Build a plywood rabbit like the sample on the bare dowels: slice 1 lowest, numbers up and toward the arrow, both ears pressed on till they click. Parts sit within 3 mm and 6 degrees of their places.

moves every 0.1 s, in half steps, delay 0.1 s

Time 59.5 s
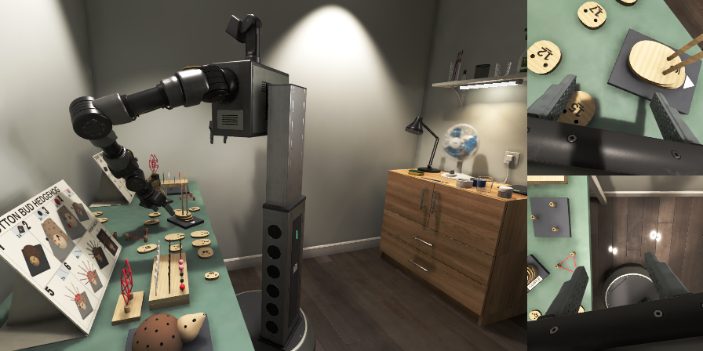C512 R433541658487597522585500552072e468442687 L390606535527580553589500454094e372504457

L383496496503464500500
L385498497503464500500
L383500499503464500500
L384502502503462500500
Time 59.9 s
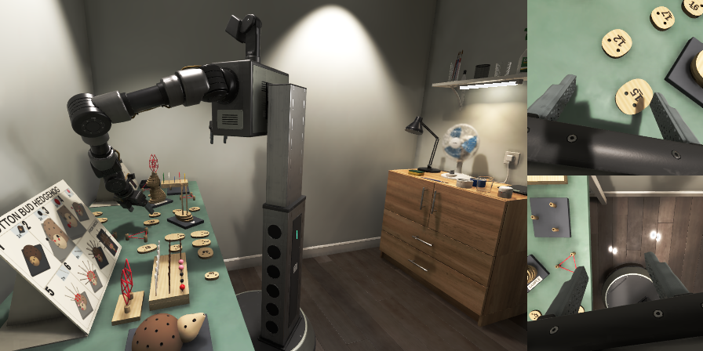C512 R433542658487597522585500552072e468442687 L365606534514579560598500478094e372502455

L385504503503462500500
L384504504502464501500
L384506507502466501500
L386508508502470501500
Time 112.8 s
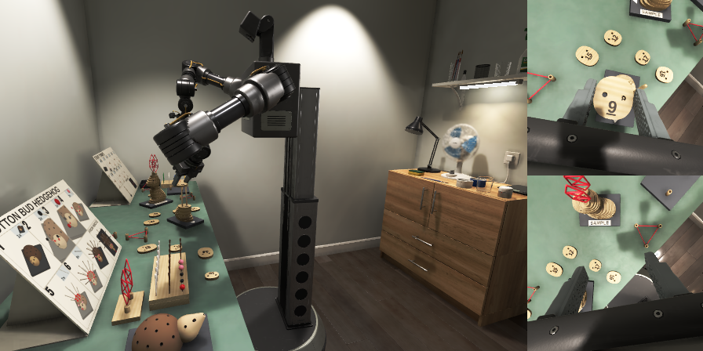C512 R391541600476597509534500594072e400443644 L413572532449576540562500578047e443518436

L499510548497500500500
L500510521
L502510504
L503514497
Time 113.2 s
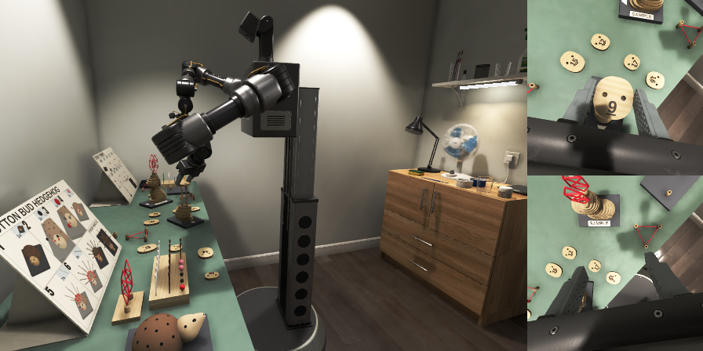C512 R391542601476597509534500594072e400443644 L412574541449577539562501578047e437520449

L501522498
L499548502e535536483
L500576500500500500500
L500584500
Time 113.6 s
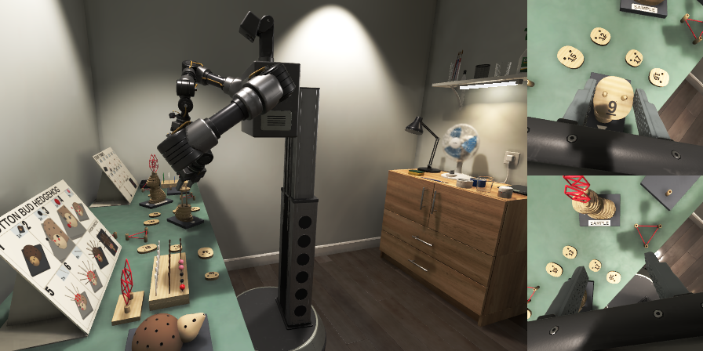C512 R391542600476597509533500594072e400443644 L412582541449577539562501578047e441525447

L501580498
L500560497
L500538497
hold
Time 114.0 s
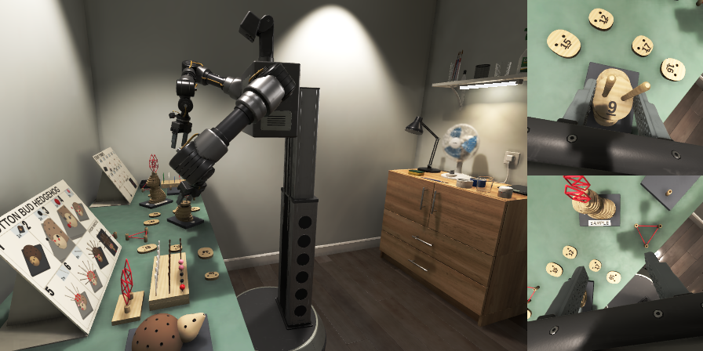C512 R391541600476597509534500594072e400443644 L412597540449577539562501578047e450534445

L500504500
hold
hold
L500500500500500500515
hold
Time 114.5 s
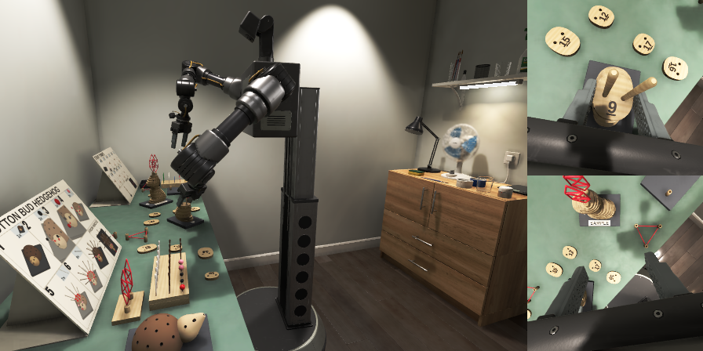C512 R391542600476597509534500594072e400443644 L412598540449577539562501578047e451535445

hold
hold
hold
hold
L508496491
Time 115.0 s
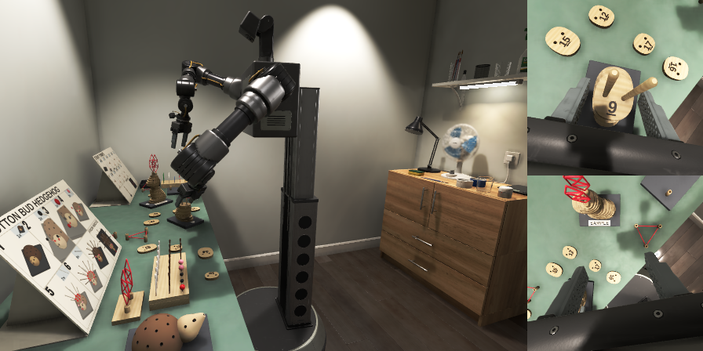C512 R391542600476597509533500594072e400443644 L412598540449577539562501578062e451535445

L522492477498502499500
L536492452495506493500
L542494423491512489500
L537500403488516487500
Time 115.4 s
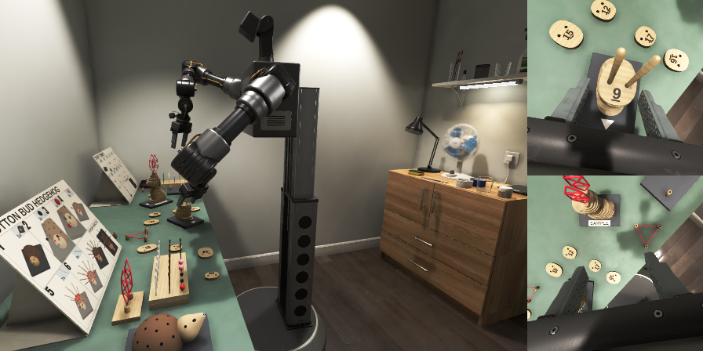C512 R391542600476597509533500594072e400443644 L416597535451578539564501577062e452533440

L531510395486520483500e507438430
L523518392484520481500e505434439
L515522389481522482500
L508524391480522483500
